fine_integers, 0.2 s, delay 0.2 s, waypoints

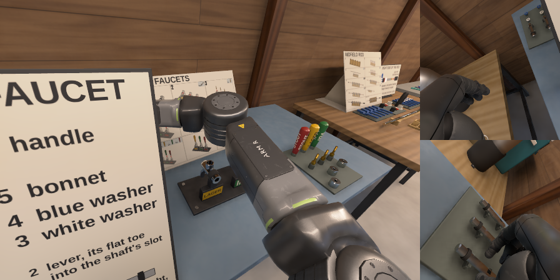R 654 -47 45, 27 5 -96, 30 95 13, 12, tips 15 28 124, 15 66 126, 6 44 74, -10 40 66, -21 39 60. L 341 270 236, 0 0 -100, -100 0 0, 96, tips 15 12 123, 21 -106 124, 4 -106 125, -13 -107 122, -28 -104 102. Base. Head -45 29. Camera 130 -63 440, 55 -62 -57, -69 -71 10
65426,-4681,4529,4602,28411,1321,1180,1513,2808,12405,1526,6601,12576,634,4377,7424,-999,4042,6629,-2136,3929,5981,34126,26990,23623,22225,-22185,55,9600,1507,1201,12308,2108,-10567,12423,399,-10620,12530,-1252,-10690,12154,-2813,-10437,10222,0,0,0,-7780,5040

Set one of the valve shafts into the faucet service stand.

65398,-4603,2974,4598,28413,1323,1176,1469,2823,12419,1492,6619,12529,629,4371,7427,-938,4046,6613,-2078,3849,6041,34131,27003,23620,22213,-22197,-4,9600,1507,1201,12308,2108,-10566,12423,399,-10619,12530,-1252,-10690,12154,-2813,-10437,10222,37,-66,6,-7762,5039
